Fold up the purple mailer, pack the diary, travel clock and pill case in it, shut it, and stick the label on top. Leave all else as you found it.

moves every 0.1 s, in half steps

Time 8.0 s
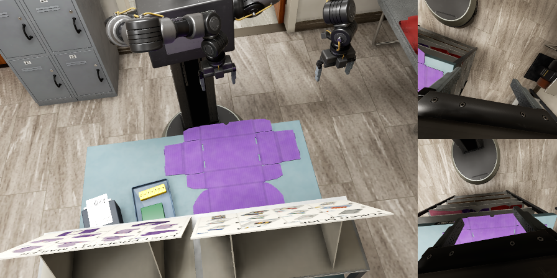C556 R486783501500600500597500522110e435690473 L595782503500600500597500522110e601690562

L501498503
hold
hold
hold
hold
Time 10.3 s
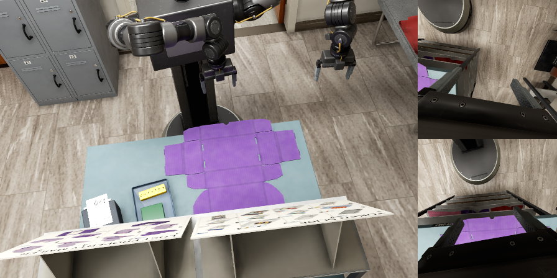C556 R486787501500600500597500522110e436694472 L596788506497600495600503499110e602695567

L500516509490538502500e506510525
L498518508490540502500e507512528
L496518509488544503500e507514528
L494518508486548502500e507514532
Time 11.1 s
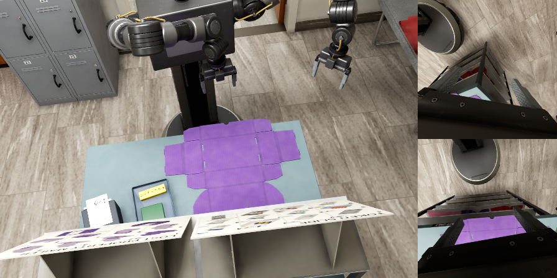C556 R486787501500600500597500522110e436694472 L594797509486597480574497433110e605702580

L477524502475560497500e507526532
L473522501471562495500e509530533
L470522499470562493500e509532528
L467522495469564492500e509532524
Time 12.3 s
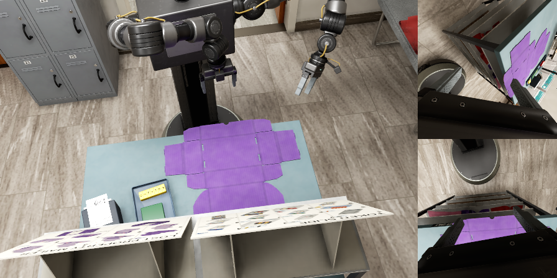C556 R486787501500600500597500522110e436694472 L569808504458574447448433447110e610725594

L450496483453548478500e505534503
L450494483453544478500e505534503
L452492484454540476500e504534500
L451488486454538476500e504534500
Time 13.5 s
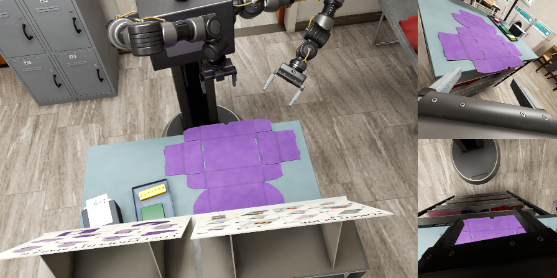C556 R486787501500600500597500522110e436694472 L542801495442542430419476553110e613743591

L480488495476512486500
L482488496477510487500
L484490497483508490500
L488492497486506491500
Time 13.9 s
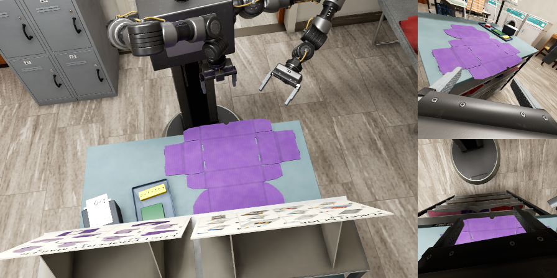C556 R486787501500600500597500522110e436694472 L538798494440536428422493562110e614745589

L490494498490504493500
L494496499494502495500
L498498499496502498500
L500500500
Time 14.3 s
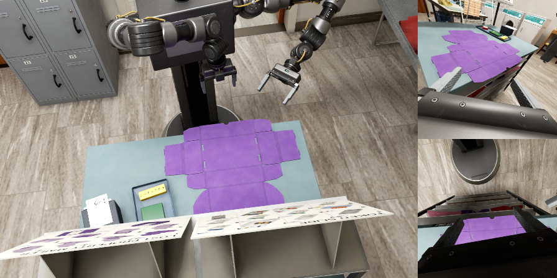C556 R486787501500600500597500522110e436694472 L537797494440534428423500564110e614746589

hold
hold
R508510475499514497500 L499502484500500500489
R518518449500532496487 L499506471500500500467
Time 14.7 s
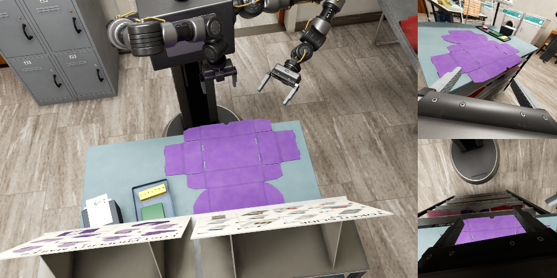C556 R487788499501600500598499519110e435694472 L537797493440534428423500564110e614746588

R528526423502552492500 L496508471
R535530404502568487465 L494508480500500500460
R538532396502576487500 L490510489498500499462
R540532393504578486460 L485512495498500499460
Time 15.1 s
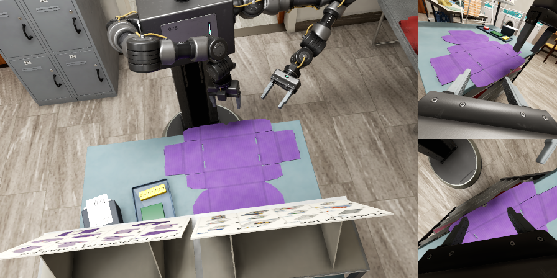C556 R494794480508600499596492472079e432703465 L536799488440534428423500564064e614751583

R542532389505580485473 L479520499500500500468
R540532388507580486464 L476528500500500500461
R538534392510582485500 L468536502500500500500
R537534400512582484470 L461546508501500498479
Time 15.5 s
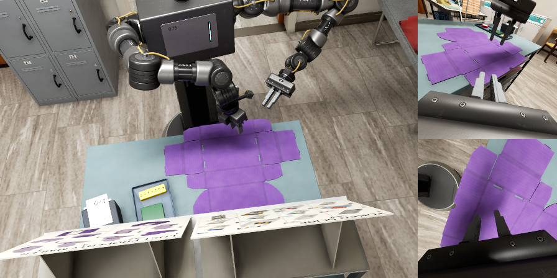C556 R502801456517599498562488422028e431716459 L530805488440534428423500564011e614757579

R534532410512584484500 L452556513
R529532425515582483486 L448564515
R524534445518580482500 L453562515
R517532459517574484500 L460552514
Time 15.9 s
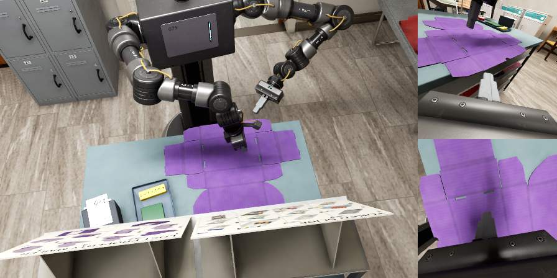C556 R509809440527596496504495400000e431729455 L520819491440534428423500564000e611772573

R509518480511546490500 L476530509
R503506495
hold
R501500503498500499500
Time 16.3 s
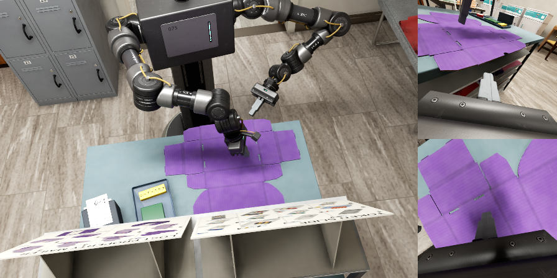C556 R510811437530595495483500401000e430733454 L517822492440534428423501564000e610776572

hold
hold
R503520499 L486506482500498500500
R506540501 L475512468
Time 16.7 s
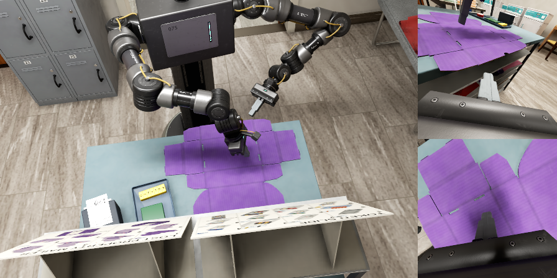C556 R510813437531595495483500401000e430734454 L516823491440534427423501564000e609778570

R504542500 L472514462
R500532500 L474512466
R499524502 L482510478e489520472
R499528502 L488506488e493510481
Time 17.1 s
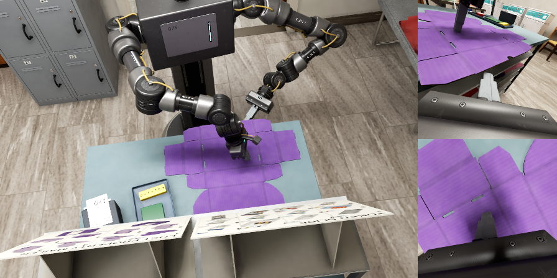C556 R511819437531595494483499401000e431738454 L510825484441534427423501563000e606785563

R499530502 L495492491e499500488
L500480496e504492495
L503472495e508486497
L503468493e507482494
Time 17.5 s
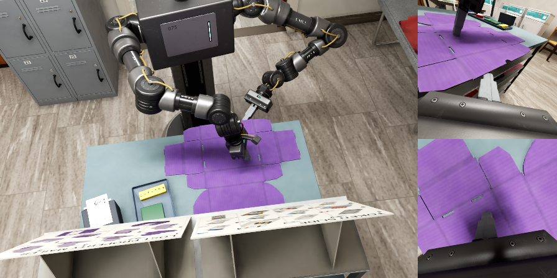C556 R511819437532595493483499401000e431739454 L509822483441534427423501563000e606784562

L503466488
L503464484
L504466478
L504468473
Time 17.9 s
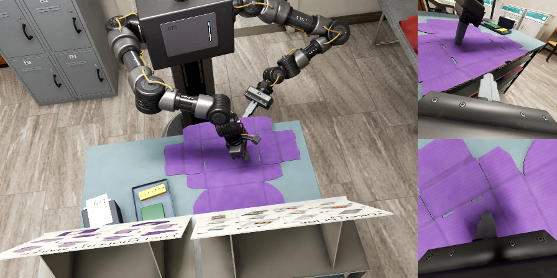C556 R511819437532595493483499401000e431739454 L510815482441535428423501564000e608780560

L506468469502498501500
L507468468504498497500
L506470463507500494500
L506472459507500494500
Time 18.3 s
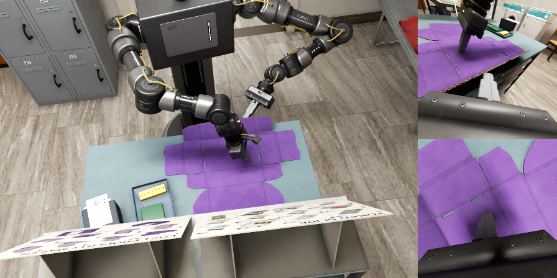C556 R511819437532595493483499401000e431739454 L510808476442539429423500563000e609774554

L507476452507498494500
L506482450507498494500
L507490448507500494500
L507498448507500494500
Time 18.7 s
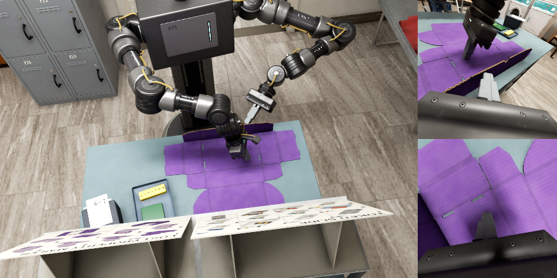C556 R511819437531595493483499401000e431739454 L511805467444545431423500563000e608769543

L507506452506500496500
L505510461506500496500
L507512468504498495500e491488472
L506510474504498497500
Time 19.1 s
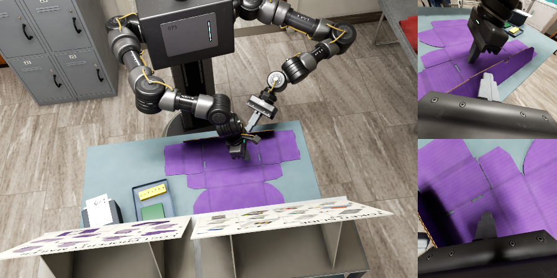C556 R511819437532595493483499401000e431739454 L512806460445550433423500563000e606766536

L504508482
L502504492
L501496512495500502500
L498488532490500506500
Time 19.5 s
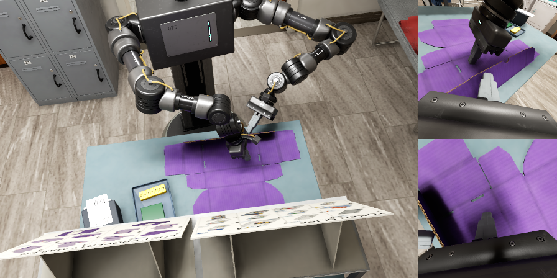C556 R511819437532595494483499401000e431738454 L512806460445550433423500563000e606766537

L496494549489500508500
L495504557491500509500
L495518557491500509500
L500528551492502507500
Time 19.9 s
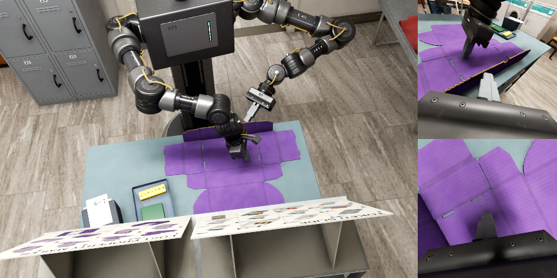C556 R511819437532595493483499401000e431739454 L511806472443541429422500563000e609771549

L519530540501516494500
L543528527511532481500
L560528518522544473500
L569526513526548468500
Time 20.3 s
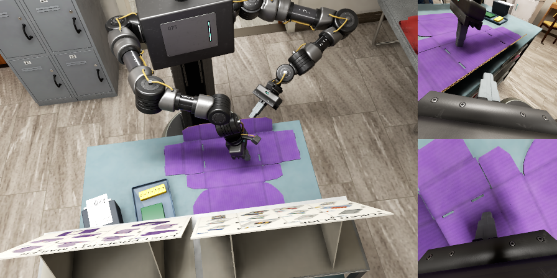C556 R511819437532595493483499401000e431739454 L518811480434552445438504578000e612764556

L564518501527548466500
L550512493525544470500
L528506491516528481500
L512504494
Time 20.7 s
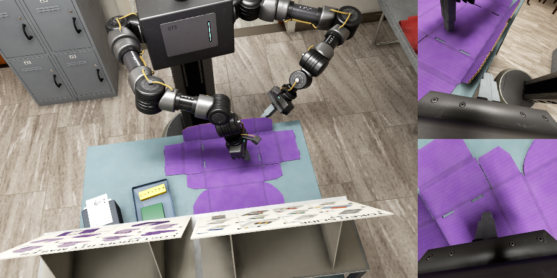C556 R511819437532595494483499401000e431738454 L528814480435571474464501593000e612756546

L504504497504502497500
hold
hold
hold
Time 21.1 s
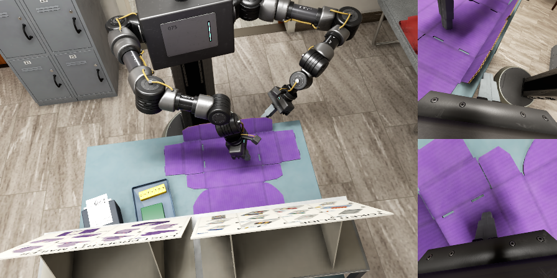C556 R511819437532595494483499401000e431738454 L528814480435572475464500593000e611756545

hold
L503502495
L503504493
hold
L503504495
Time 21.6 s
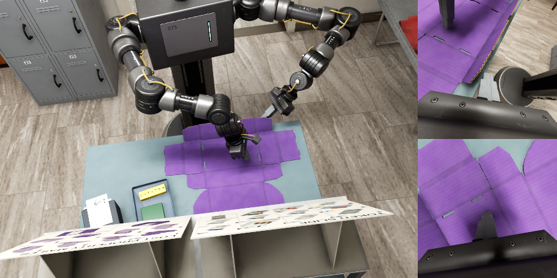C556 R511819437532595494483499401000e431738454 L528814479435572475464500593000e611756545

hold
hold
L505504494
L510504489
L517494475
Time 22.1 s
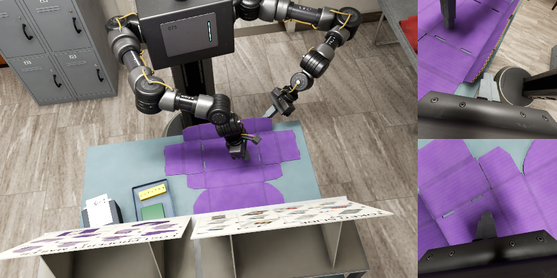C556 R511819437532595494483499401000e431739454 L529814479435572475464500593000e611756545

L523484462499502502500e498484486
L518480453499506502500
L509480449499508502500
L498484448500508504500
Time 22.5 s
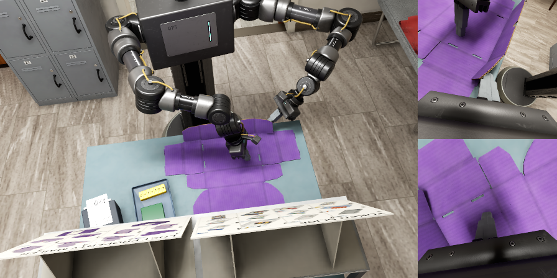C556 R511819437531595493483499401000e431739454 L532810470434571477468500595000e610753539

L489486453500508504500
L479488457498508504500
L468490460498510504500
L463492467498510504500
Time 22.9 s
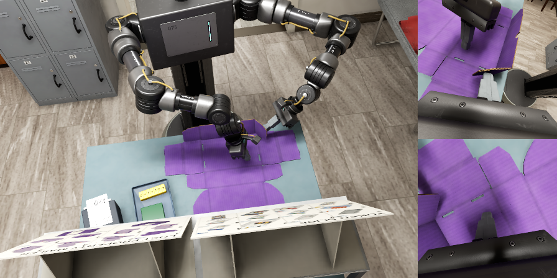C556 R511819437531595493483499401000e431738454 L528807462430569482475500597000e606753529

L461496475498508504500
L460500486501506503500
L464504492501506503500
L477502493
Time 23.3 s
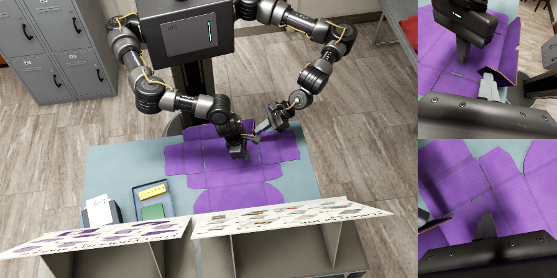C556 R511819437531595494483499401000e431738454 L519806458428568485480500598000e602754522

R499528502 L497502496
R499516502 L527502504501496498500
R498502504 L551504513502490496500
R499478515503500499500 L561508531502486496500
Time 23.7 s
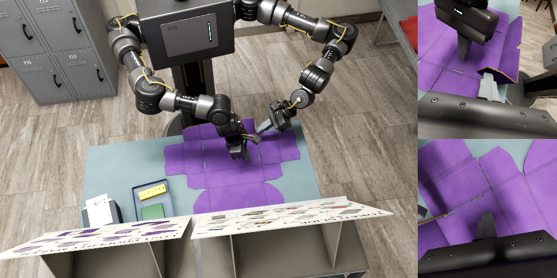C556 R511819437531595494483500401000e431738454 L523806459429568484477500597000e604754526

R500452529500500496500 L557510547500488496500
R492430549496500489500 L535488543493496497500
R483424569497500483500 L509464533484504497518
R468432582499498479500 L475454528473510496500
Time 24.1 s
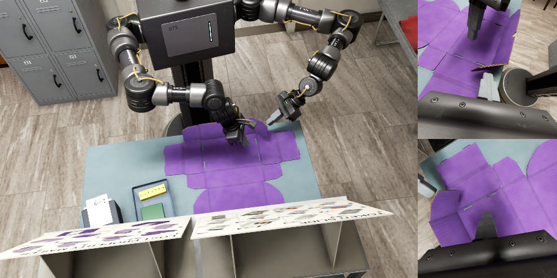C556 R510805447538592493483499401000e423732452 L532804468431569477474506596000e610752539

R451448590499498479500 L448456531466514497534
R436468592499500479500e421492485 L430470531464516496500
R425486588498500481500 L422486529463516498513e499506497
R411506575498498481500 L432506521465514499500e496516494
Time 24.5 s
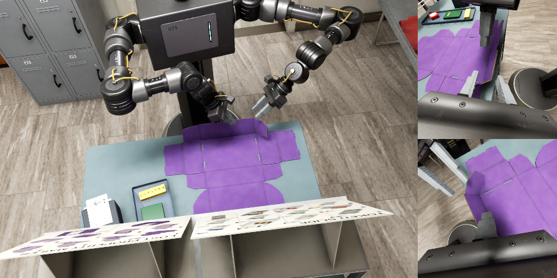C556 R497797467552585491483499401000e406730448 L518797475430563467485533593042e611752542

R401522559498498481500 L450516512468514498500e495528496
R395536539500500482500 L471514504480508499500
R392548522499500484500
R394554503498498486500 L500500500500500500500
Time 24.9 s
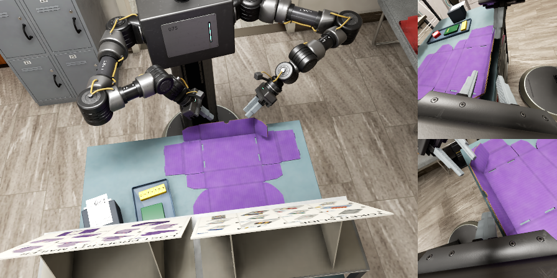C556 R474804476563577489484500401000e381742447 L511799476428558461491547588042e610756541

R401554490500498487500 L500500500
R416548482500500491500
R436540481498500495500
R466524488
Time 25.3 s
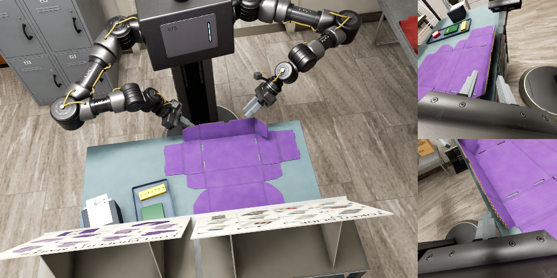C556 R456814473569572489484500401000e350761459 L511799476428558462491547588042e610756541

R491508496
hold
hold
hold
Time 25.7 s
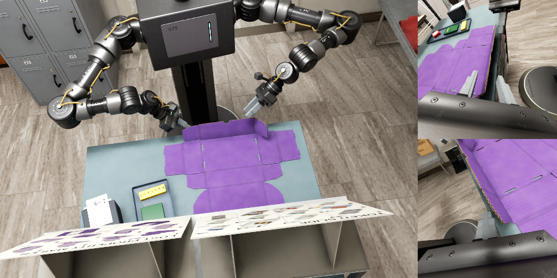C556 R455815472569572489484500401000e347762461 L511799476428558462491546588042e610756541

hold
L499498502
R500500500 L498498504
hold
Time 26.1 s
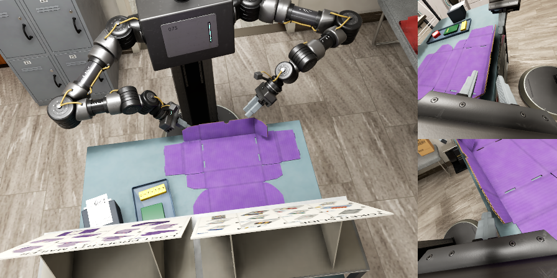C556 R455815472569572489484500401000e347762461 L511799477428558462491546588042e610756541

hold
L498502499500500500497
R498500499 L492512494498500499500
R496500498 L484522488
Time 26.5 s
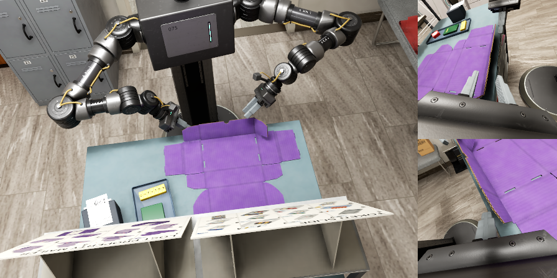C556 R454815472569572489484500401000e347762461 L510801476429558461491547588039e610757540

R496502498 L478528485496500500500
R496502498 L478528485496500500495
R496500498 L480528486496500500500
L482526487496500500466
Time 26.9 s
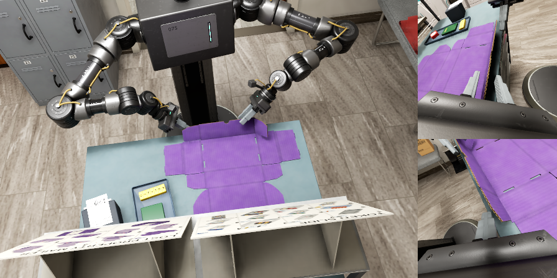C556 R454815472569572489484500401000e346762461 L505807472428557460491550586027e607762535

L488516492498500499500
hold
R500500500
R499498497
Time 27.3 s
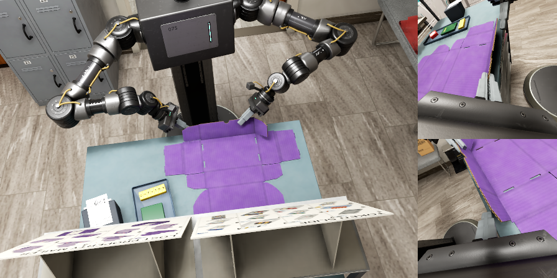C556 R454815472569572489484500401000e346762461 L504808472429557459491550586003e606764534

R493490483
R485482466e476472509
R489476457501496498500
R499476455499492497500
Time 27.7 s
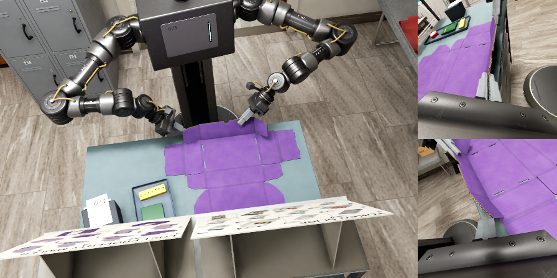C556 R452811464569571490486500401000e342758463 L504808472429557459491550586002e606764534

R513478455500490496500 L500500500
R521480457500490496500
R531482464500490496500
R539484470499490497500
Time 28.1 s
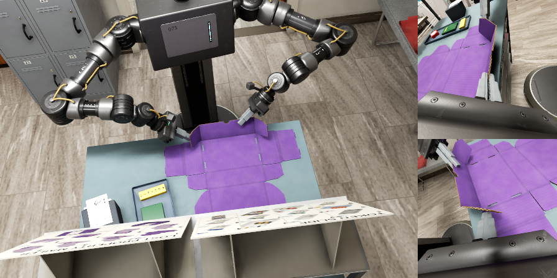C556 R457807456572569496494501400000e344756461 L504808471429557459490550586002e606764534

R543488479499492497500
R547492489500492496500
R546496497500492496500
R540500504499494497500
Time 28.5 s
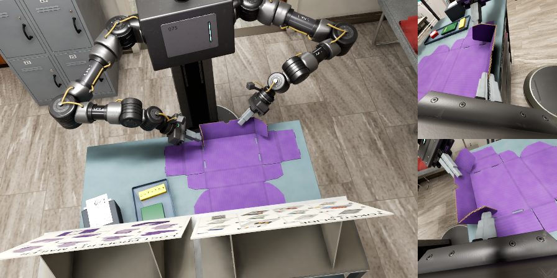C556 R467806453574567500500500400000e352757457 L504808472429557459491550586002e606764534

R524500505499496497500
R503500504500500500500
R472500502499506502500
R446500506501510503500
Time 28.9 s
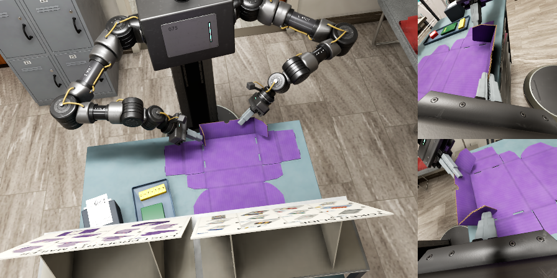C556 R465806454574568499498500400000e353757456 L504808472429557460491550586002e606764534

R432508521500512504500e442492530
R430510531500512504500e444488533
R435482520500508504500
R443454504
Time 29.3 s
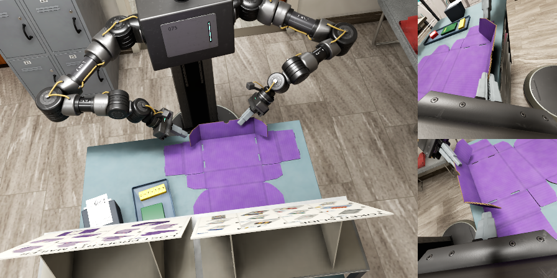C556 R450804458571570494491500400000e340754463 L504808472429557459491550586002e606764534

R455450483500500496500
R468462465500498491500
R479474437501498489500
R492480414499500488500
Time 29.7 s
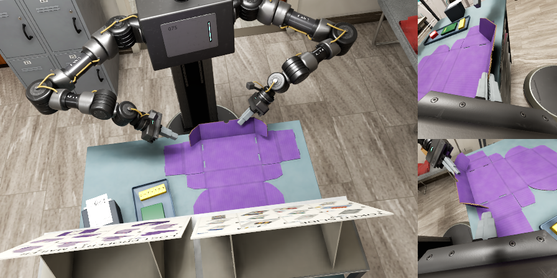C556 R444796448576565494492500400000e332750470 L504808472429557459491550586002e606764534

R503492400499500488500
R512498391499500488500
R517504386499500488500 L500500500
R520508388498500490500e551510462 L500498500
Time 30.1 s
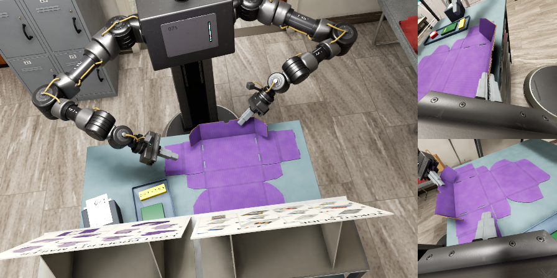C556 R446796425581558494492501400000e337753466 L504808472429557459491550586002e606764534

R526512389498500490500e558504461 L507486499
R530516390498500490500 L514472498500498500500
R535520395498500490500 L519460498500496500500
R538524396499500488500 L518452500499496502500
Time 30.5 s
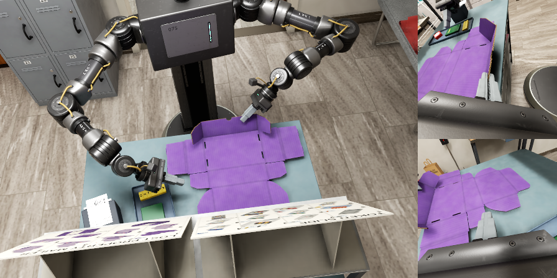C556 R453800401585552495494500400000e352755457 L507801471429557458490550586002e607760535

R542530407499500488500 L519450498500496504500
R546536418499500488500 L520448496501496512500
R546538445499502488500 L525450494506498529500
R549538472498502490500 L532456493506498543500
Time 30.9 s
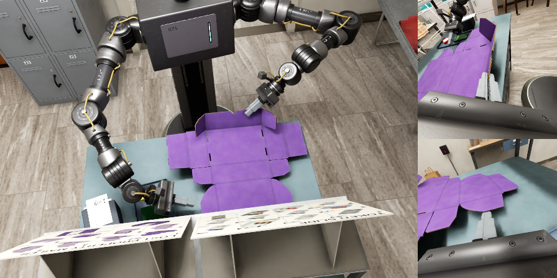C556 R462807386590544495494501400000e373760450 L512791470422547459481545587002e610756541

R557534496 L523474498503498530500
R569526509 L509490500
R574522511
R576524512 L498500499
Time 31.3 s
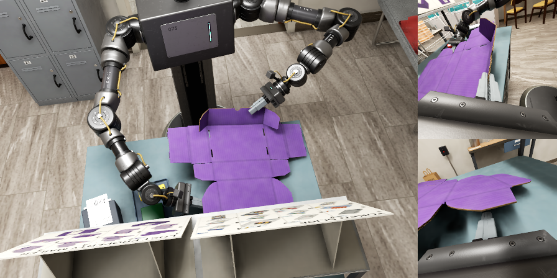C556 R477813387590543494494500400000e385765449 L514788470419541459477542588002e612758547

R574524511
R572522512 L499504502
R543512507 L497518501500500496500
L495536502499500488500e495500487
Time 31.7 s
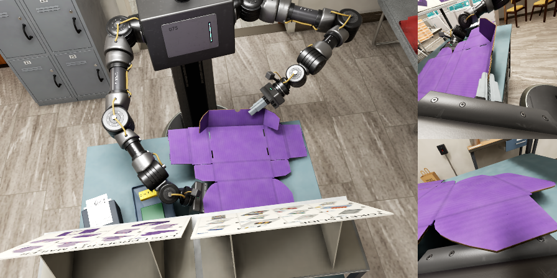C556 R489817389590543494494500400000e396768449 L514791470419542458478543587002e611758547

R498498499499500497500 L492544503497500483500
R497500501 L493544501497500483500
R499500502500500500500 L495546502497500483500
R502498501 L495544502497500483500
